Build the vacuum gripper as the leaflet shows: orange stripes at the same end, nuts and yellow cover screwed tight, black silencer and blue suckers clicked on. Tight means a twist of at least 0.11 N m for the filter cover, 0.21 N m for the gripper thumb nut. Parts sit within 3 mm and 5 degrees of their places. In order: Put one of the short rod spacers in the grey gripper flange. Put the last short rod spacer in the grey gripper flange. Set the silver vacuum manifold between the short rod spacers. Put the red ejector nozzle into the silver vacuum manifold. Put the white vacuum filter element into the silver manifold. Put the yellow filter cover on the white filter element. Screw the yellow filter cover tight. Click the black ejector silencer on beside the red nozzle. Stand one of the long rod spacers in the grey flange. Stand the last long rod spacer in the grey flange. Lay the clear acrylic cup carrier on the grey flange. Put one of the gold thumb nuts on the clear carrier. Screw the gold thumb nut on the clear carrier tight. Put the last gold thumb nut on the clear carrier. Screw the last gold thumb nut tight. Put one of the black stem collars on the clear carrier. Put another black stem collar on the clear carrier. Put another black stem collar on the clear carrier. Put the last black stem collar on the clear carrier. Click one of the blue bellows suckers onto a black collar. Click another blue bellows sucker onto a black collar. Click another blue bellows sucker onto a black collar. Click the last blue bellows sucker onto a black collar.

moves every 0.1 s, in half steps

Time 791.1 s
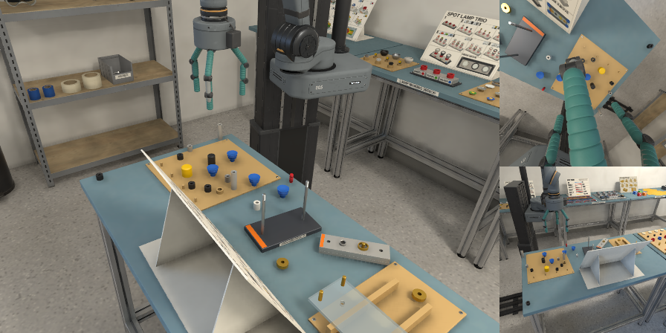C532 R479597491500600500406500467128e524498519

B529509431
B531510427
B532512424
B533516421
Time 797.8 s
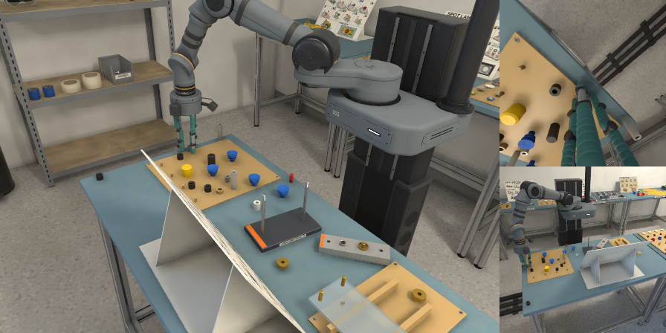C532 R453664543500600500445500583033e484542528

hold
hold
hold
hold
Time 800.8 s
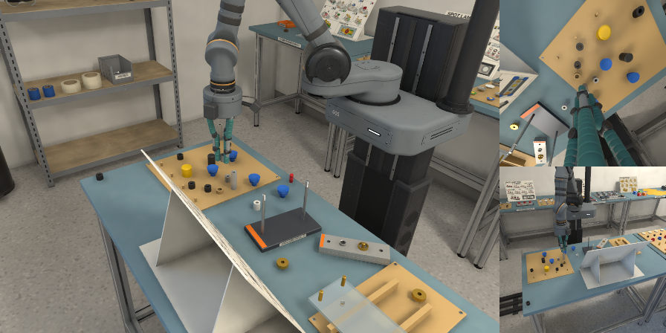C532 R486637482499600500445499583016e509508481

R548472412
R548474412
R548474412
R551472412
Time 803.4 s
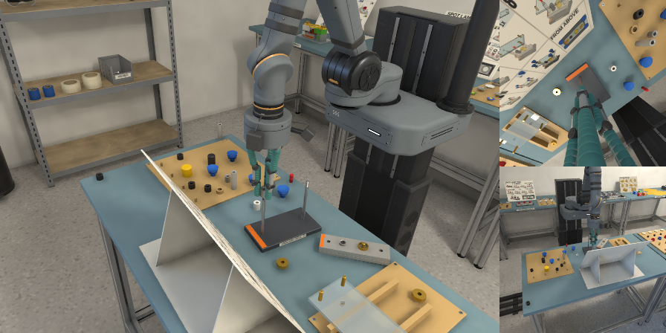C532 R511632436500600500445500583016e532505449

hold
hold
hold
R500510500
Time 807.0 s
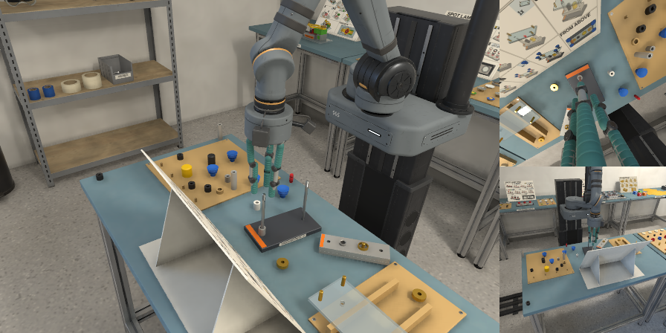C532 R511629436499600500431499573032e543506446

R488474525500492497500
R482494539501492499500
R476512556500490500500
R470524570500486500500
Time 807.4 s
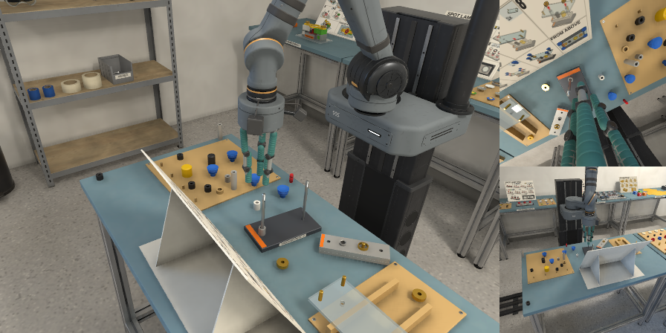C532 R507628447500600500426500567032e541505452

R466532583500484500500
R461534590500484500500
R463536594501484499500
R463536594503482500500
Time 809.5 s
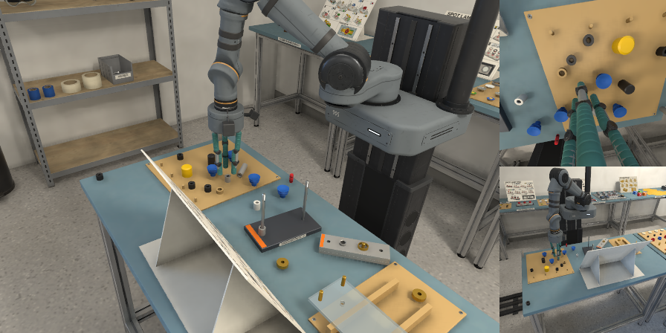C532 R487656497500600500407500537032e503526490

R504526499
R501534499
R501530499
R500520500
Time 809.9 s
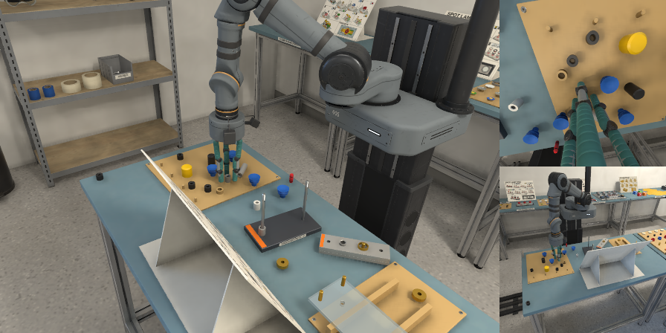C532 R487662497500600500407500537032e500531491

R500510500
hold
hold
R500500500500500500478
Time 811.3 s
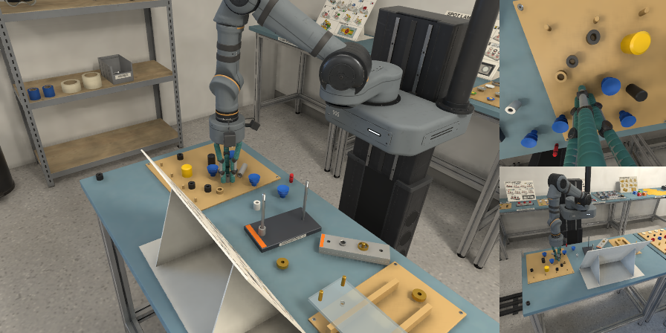C532 R487664497500600500407500537016e499532491

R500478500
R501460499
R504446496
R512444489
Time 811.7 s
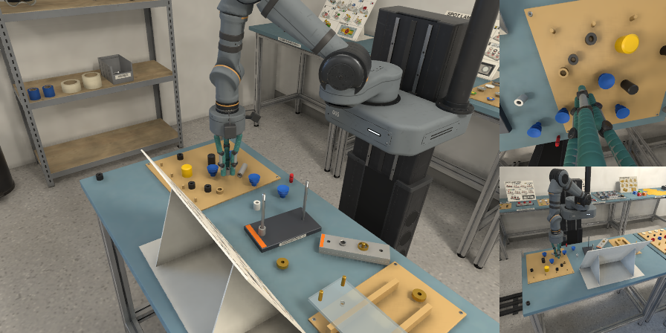C532 R487657497500600500407500537016e503525489

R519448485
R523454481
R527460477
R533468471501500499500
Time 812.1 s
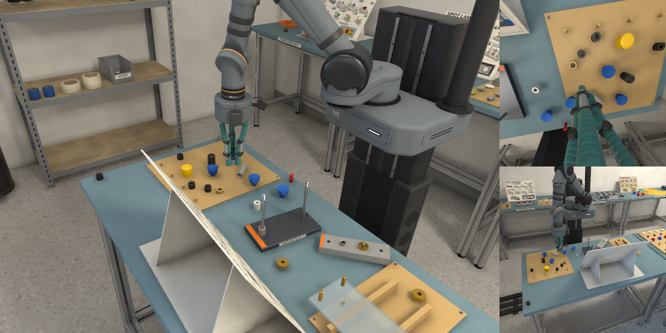C532 R491646493499600500407499537016e512516484

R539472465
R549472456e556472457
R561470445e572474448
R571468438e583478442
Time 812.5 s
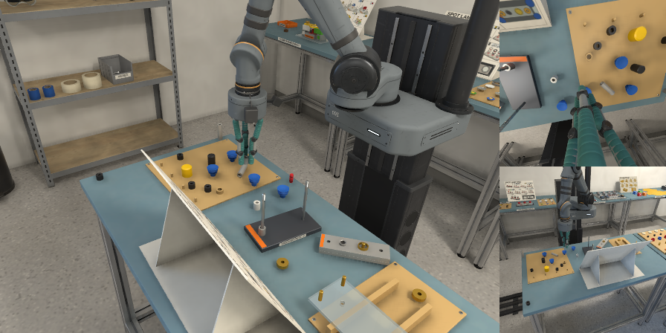C532 R503638483499600500407499537016e524510475

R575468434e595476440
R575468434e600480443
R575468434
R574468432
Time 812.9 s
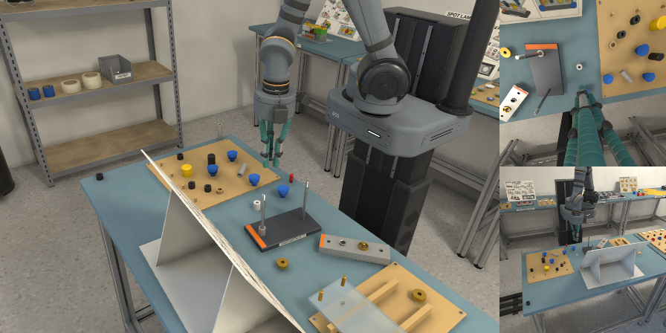C532 R519631468499600501407499537016e546505463

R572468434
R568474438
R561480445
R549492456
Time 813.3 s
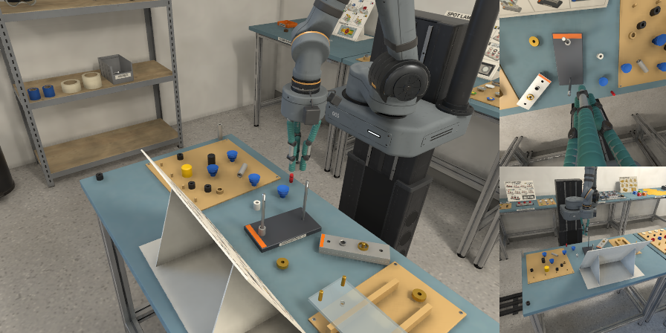C532 R532626456499600501407499537016e565501456

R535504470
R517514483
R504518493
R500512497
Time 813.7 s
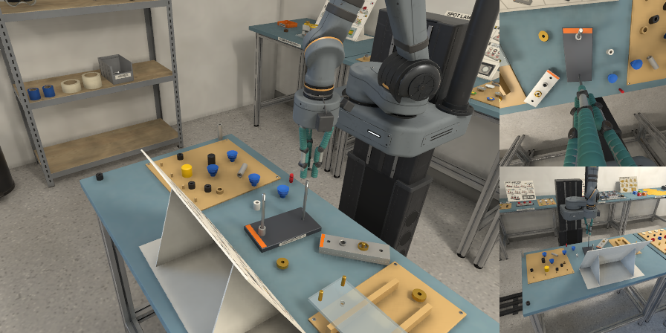C532 R539627450500600501407500537016e567502454

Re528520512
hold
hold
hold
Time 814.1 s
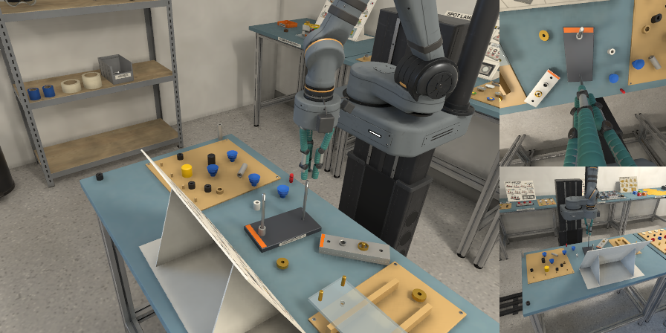C532 R539628450500600500407500537016e570504455

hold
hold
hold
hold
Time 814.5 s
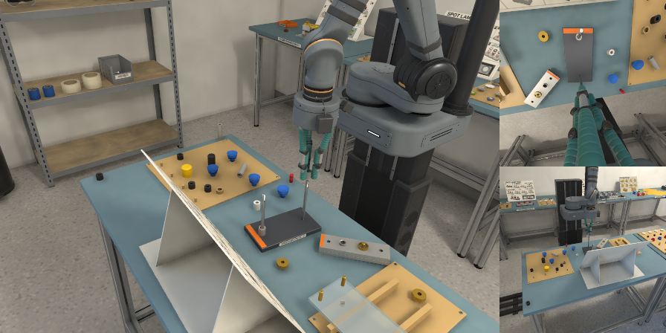C532 R539628450500600501407500537016e570504455

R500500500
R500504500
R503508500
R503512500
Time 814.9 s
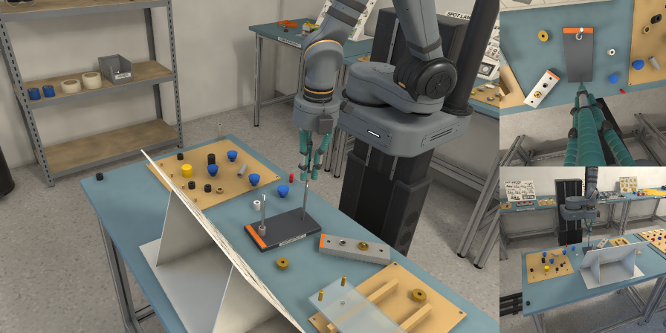C532 R539628450500600501407500537016e570505455

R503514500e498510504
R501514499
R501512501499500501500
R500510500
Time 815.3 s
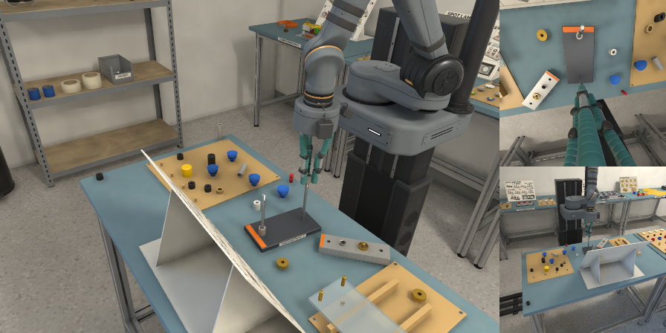C532 R539631450500600500407500537016e568507455

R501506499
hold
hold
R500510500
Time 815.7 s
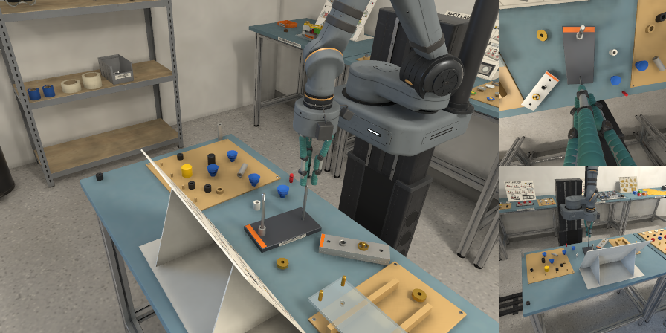C532 R539632450499600500407499536016e568507455

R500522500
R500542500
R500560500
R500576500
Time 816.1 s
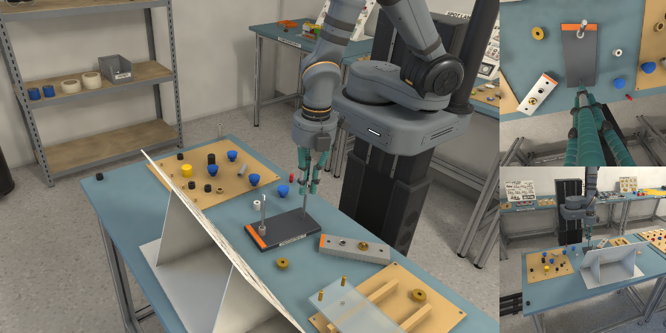C532 R539641450500600500407500536016e560512454

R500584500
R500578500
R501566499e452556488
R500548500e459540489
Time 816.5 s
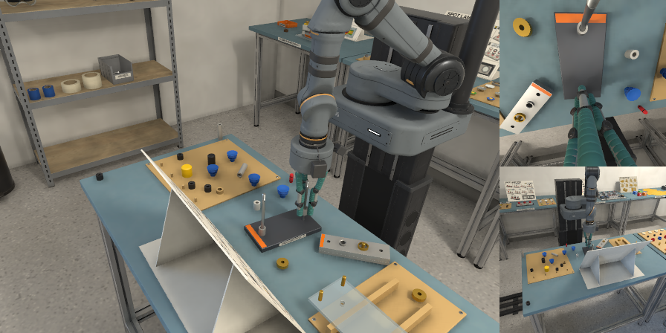C532 R539658450500600500407500536016e548526451

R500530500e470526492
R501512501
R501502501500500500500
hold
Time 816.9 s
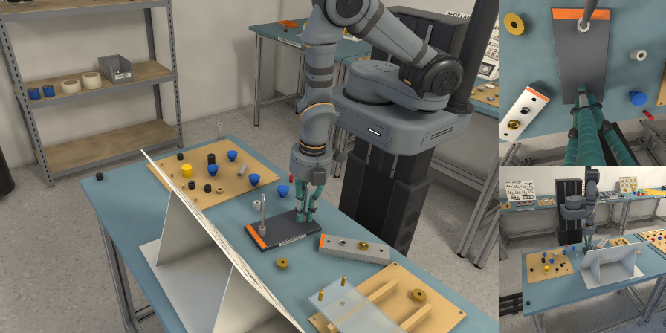C532 R539662450499600500407500536016e544529450

hold
R500502500500500500512
hold
hold
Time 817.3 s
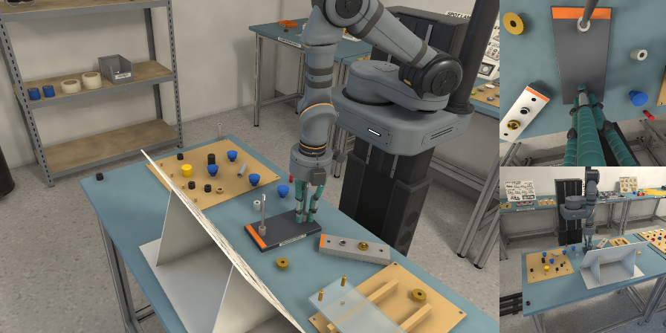C532 R539662450500600500407500536024e544529450

hold
hold
R500490500
R500476500
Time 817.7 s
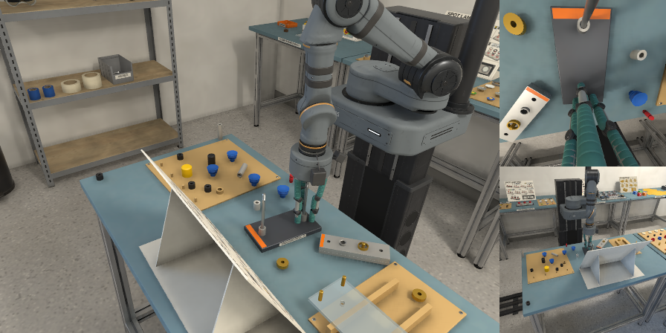C532 R539662450500600500407500536028e544528451

R500454500
R501434499e561446514
R500414500e584432519
R503398500e587430519
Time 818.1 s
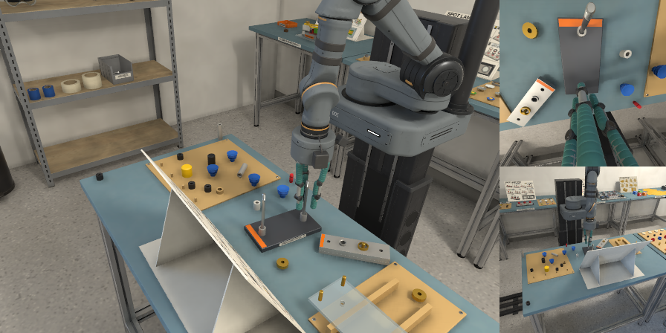C532 R539650450500600500407500536028e556517453

R500392500
R499394499
R500394500
R500394500
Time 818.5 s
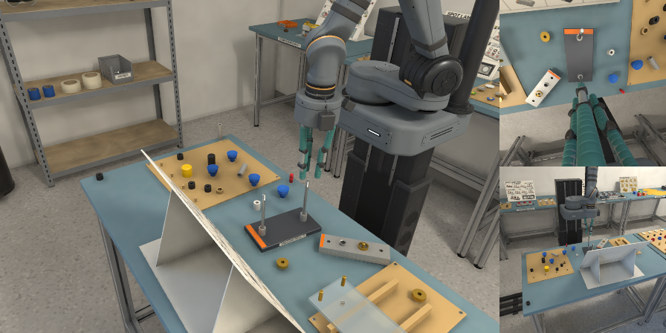C532 R539624450499600500407499536028e575503457

R500394500
R500396500
R500408500
R500424500
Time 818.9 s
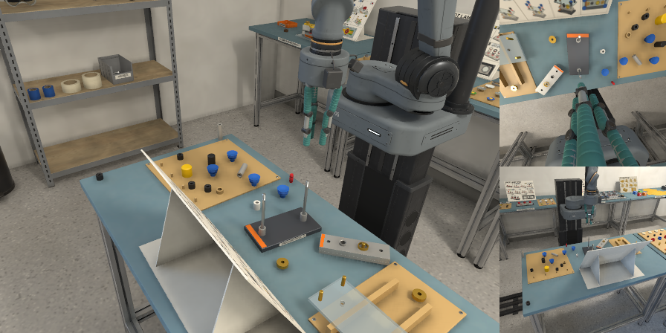C532 R539604450499600500407499536028e590498459

R500448500
R500468500
R499486499
hold
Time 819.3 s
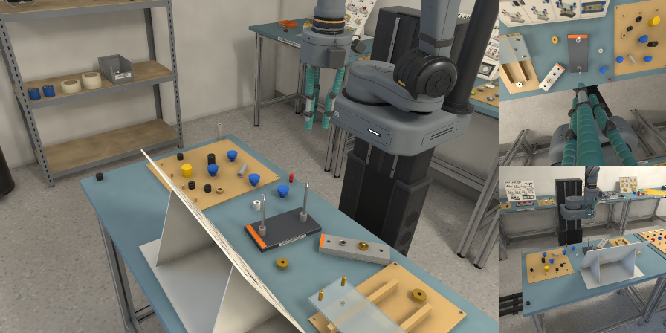C532 R539593450499600500407499536028e594497459

R500500500
hold
hold
R499500499
R496500496500502500500
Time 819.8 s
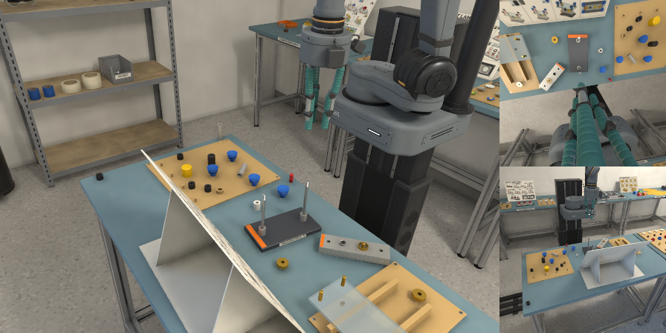C532 R539593450500600500407500536028e593497459

R492500491500506500500
R486500488500508500500
R482500484500510500500
R479500481500510500500
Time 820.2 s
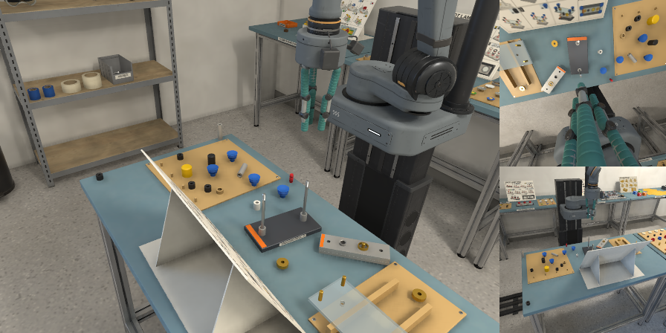C532 R536593447500600501409500542028e590498458

R472500480500512500500
R469500480497516500500
R465500481497518500500
R462500484499518501500
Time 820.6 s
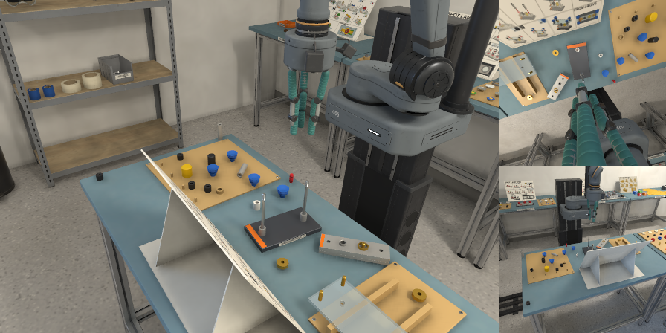C532 R531593444500600500414500550028e583498456

R462500484500518500500
R461500488500520500500
R459500492499520501500
R460500496499520501500
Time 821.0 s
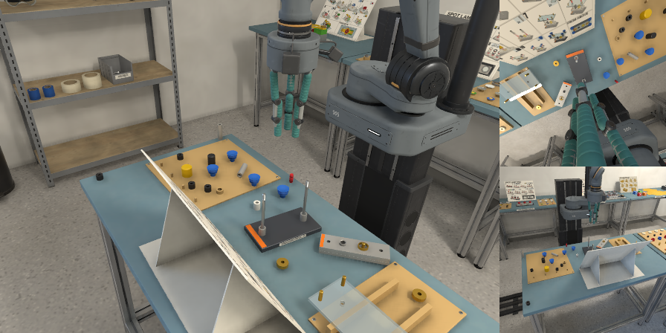C532 R522593441501600501422500562028e575500454

R462500501499520501500e445478538
R465500504499518501500e442476550
R457504519500522500500e441482562
R456506532499524499500e441492565
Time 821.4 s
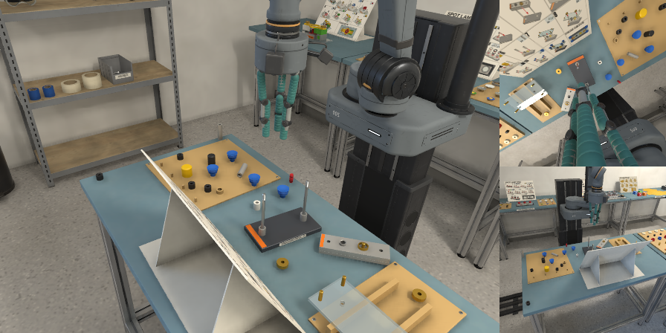C532 R516593438500600501429499571028e567497456

R462504536497524500500e449496557
R474500525497518500500e465498539
R484500510499512499500e477500525
R490500504499510499500e484502518
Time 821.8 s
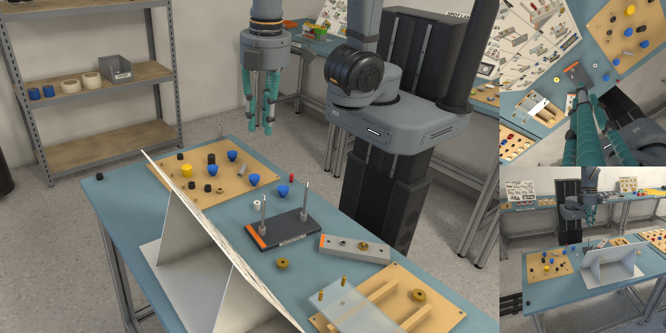C532 R508593444500600501441499581028e558497465

R490500507499508499500e488500514
R493500507e493498510
R496500504499502501500e497500506
R500500500
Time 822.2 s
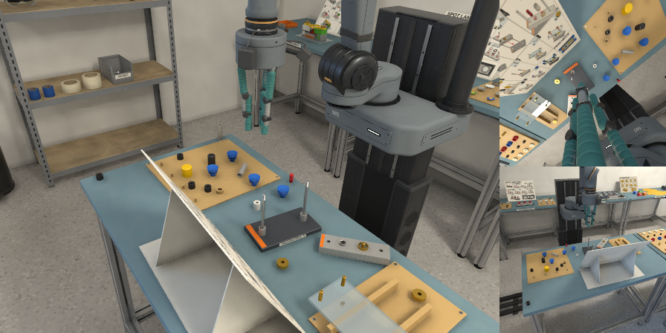C532 R506593445500600500445500583028e557497467

hold
hold
hold
B500500502
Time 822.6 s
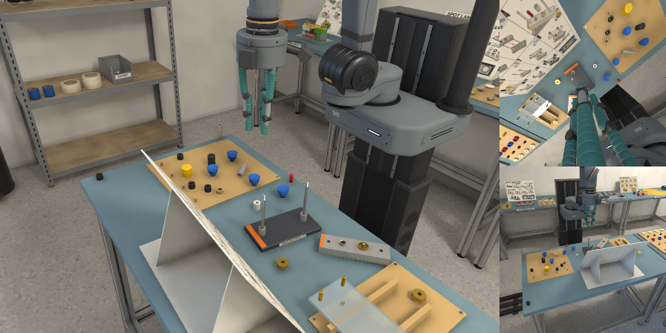C532 R507593445500600500445500583028e557497467

B500500510
B500500523
B500500537
B500500548
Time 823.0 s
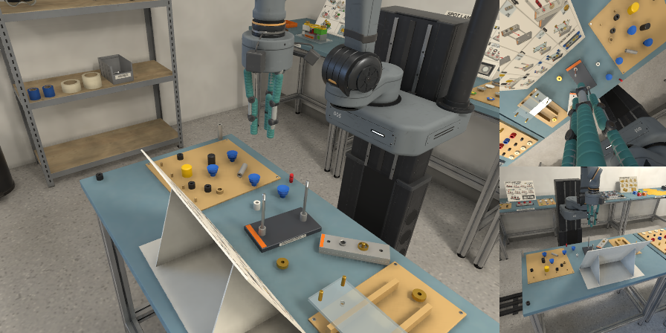C532 R511593439500600500440500580028e559497464

B500500558
B500500566
B500500571
B500500574
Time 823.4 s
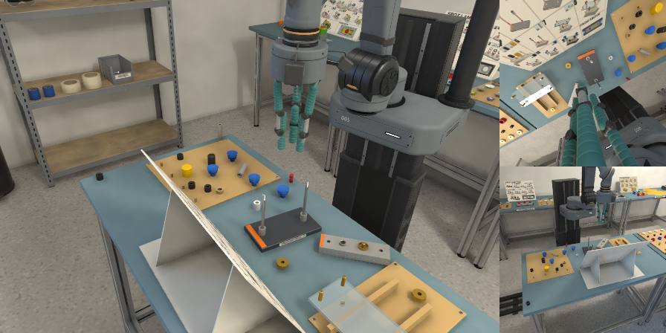C532 R523593426500600500427500568028e568497458

B500500574
B500500571
B500500565
B500500557
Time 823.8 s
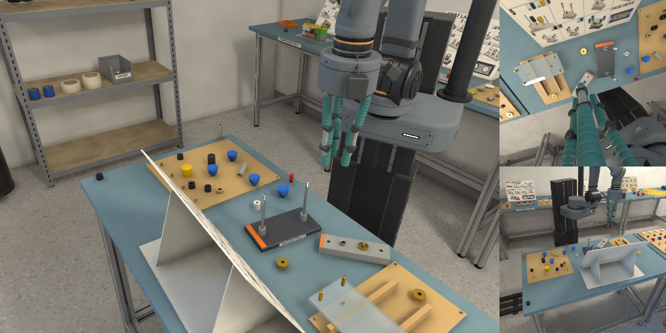C532 R544593410500600500413500549028e579497453

B500500548
B500500537
B500500523
B500500510
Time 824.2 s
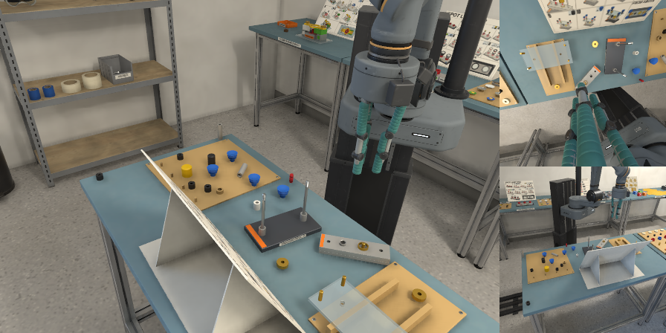C532 R556593405500600500408500538028e585497451

hold
hold
hold
hold
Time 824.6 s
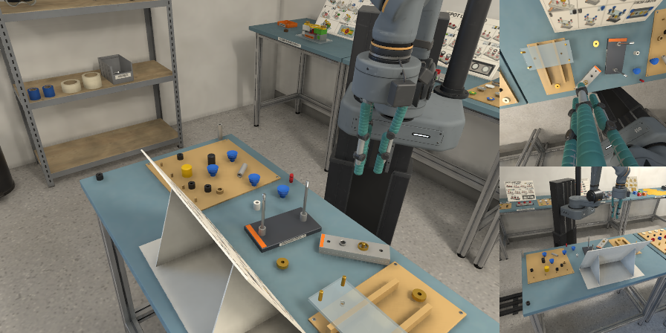C532 R556593405500600500408500538028e585497451

R503510503500502500500
R504522507500506500540
R505536514500518500540
R510546519499532499540
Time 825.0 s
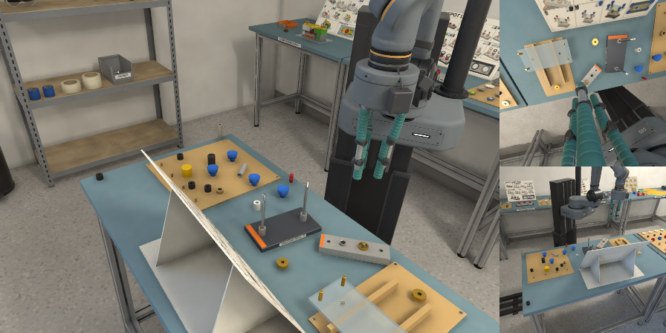C532 R557598406500600500410500544034e585497451

R511550520499538499540
R511550520500538500540
R511552520500538500540
R511552520500538500536e506502477
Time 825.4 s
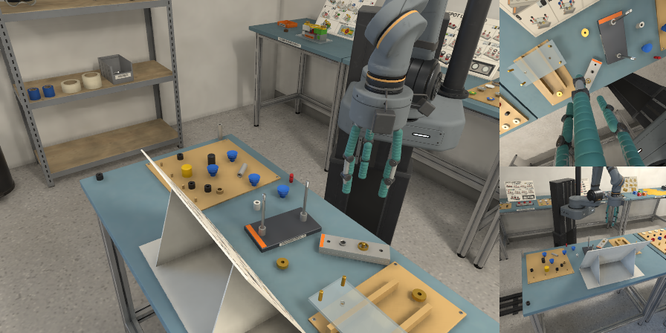C532 R559609411501600499427501568069e585497448

R509550521500536500500e506504472
R511550520499536499500e502506470
R511552520499538499500e499510467
R509552521500538500500e496516470
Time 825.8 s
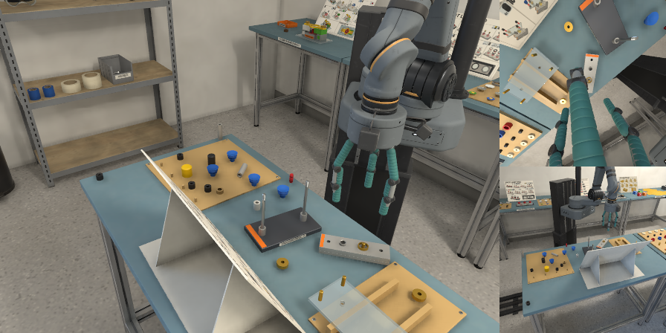C532 R561621415502600498449503586096e585499440

R511550520501536501500e492520474
R511550520501536501500e488524479
R511552520500538500500e479526481
R509552521500538500500e478530485
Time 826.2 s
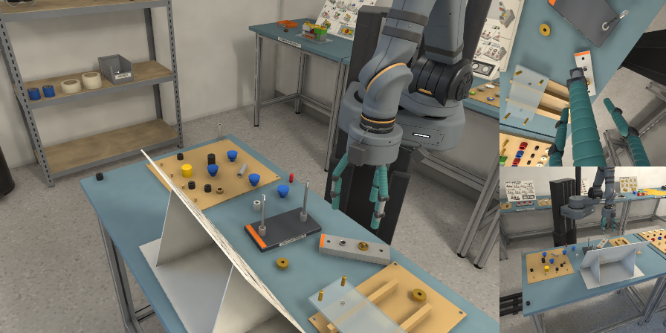C532 R564632420502600498476503597096e581504435

R510550519500536500500e485536490
R511550517500536500500
R511552517500538500500
R507554516500538500500e494550508
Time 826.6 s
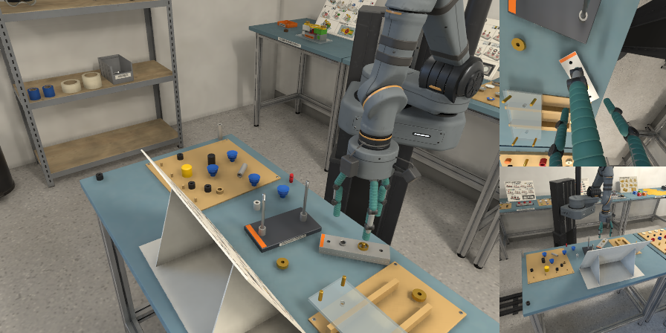C532 R566642423502600497501503600096e577513434

R505556514500536500500e500554511
R507552513500532500500
R504540507500520500500
R500528500
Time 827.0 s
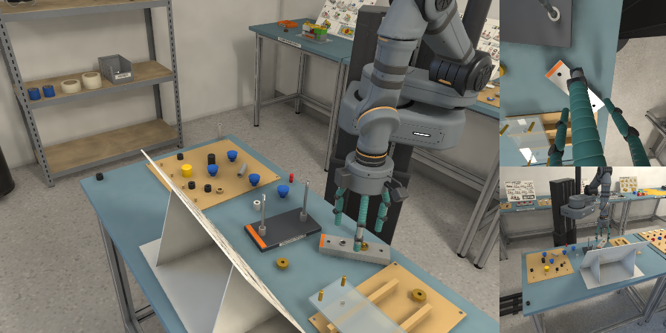C532 R567654426503600497527503596096e576524435

R499514499
hold
hold
hold
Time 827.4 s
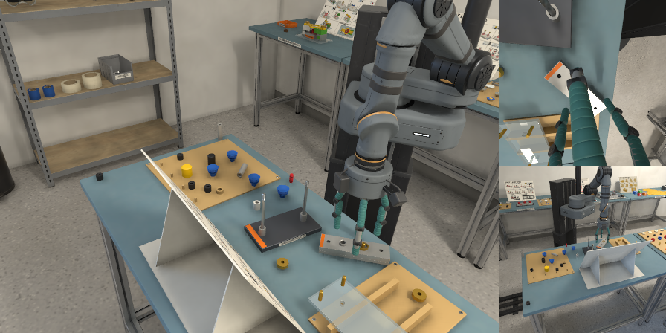C532 R567657426502600497527503596096e576525435

hold
R500506500
R500514500
R500524500
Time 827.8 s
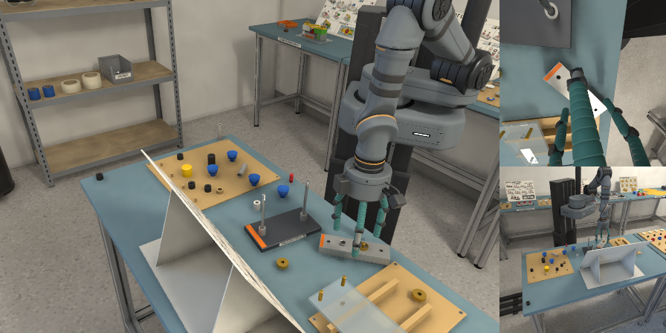C532 R567659426502600497527503596096e576527435

R500532500
R500528500
R500518500
hold
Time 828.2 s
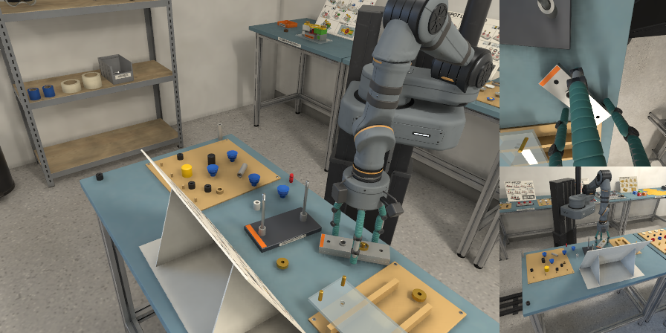C532 R567664426503600497527503596096e576533435

hold
hold
R500500500500500500465
hold
hold
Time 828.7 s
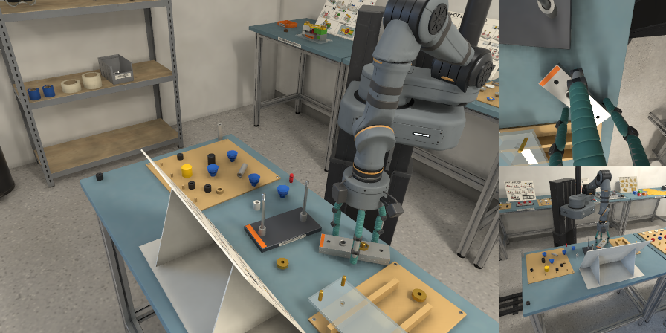C532 R567664426502600497527503596092e576533436

hold
hold
hold
hold
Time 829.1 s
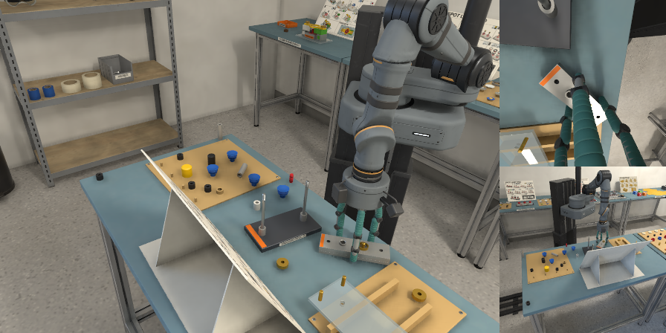C532 R567664426502600497527503596072e576533436

hold
hold
hold
hold
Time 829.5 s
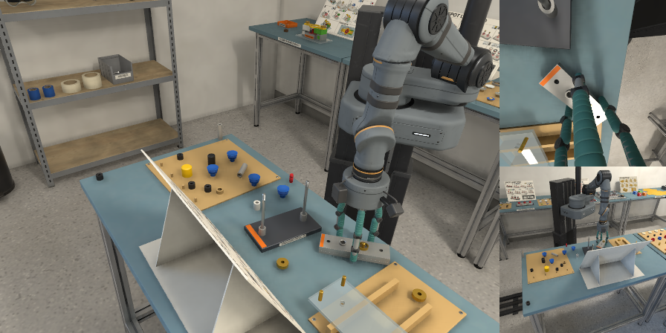C532 R567664426502600497527503596071e576533436

hold
R500490500
R500476500
R499454499
